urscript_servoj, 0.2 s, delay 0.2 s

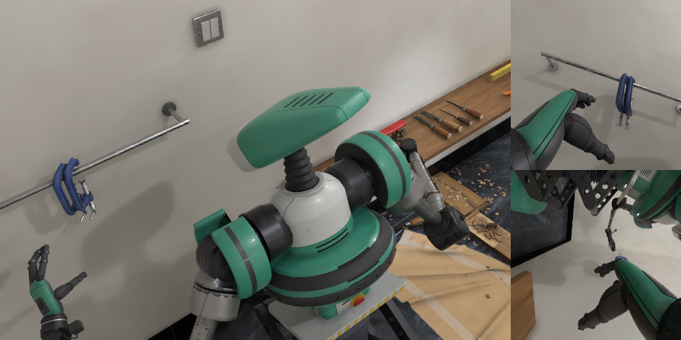R joints -17 27 43 106 116 -95 -152, 356 -361 724, 77 44 -46, -41 90 17, 94, tips 15 -8 124, 24 101 126, 6 101 125, -10 40 66, -21 39 60. L joints 167 144 -137 90 164 -56 -59, 445 504 882, 69 -72 -5, -51 -44 -74, 96, tips 15 12 123, 21 -106 124, 4 -106 125, -13 -107 122, -28 -104 102. Torso joints 129. Camera -564 498 1888, 65 -38 -66, -56 -82 -9
servoj([-0.2919, 0.4721, 0.7428, 1.8472, 2.0207, -1.6597, -2.6586]) # right
rq_move(5) # right
set_thumb([0.015, -0.008, 0.124]) # right
set_index([0.024, 0.101, 0.126]) # right
set_middle([0.006, 0.101, 0.125]) # right
set_ring([-0.010, 0.040, 0.066]) # right
set_little([-0.021, 0.039, 0.060]) # right
servoj([2.9213, 2.5074, -2.3925, 1.5788, 2.8622, -0.9846, -1.0358]) # left
rq_move(0) # left
set_thumb([0.015, 0.012, 0.123]) # left
set_index([0.021, -0.106, 0.124]) # left
set_middle([0.004, -0.106, 0.125]) # left
set_ring([-0.013, -0.107, 0.122]) # left
set_little([-0.028, -0.104, 0.102]) # left
set_torso([0.129])

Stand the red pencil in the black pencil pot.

servoj([-0.2869, 0.5605, 0.8029, 1.6418, 1.9090, -1.5696, -2.6523]) # right
set_ring([-0.010, 0.040, 0.065]) # right
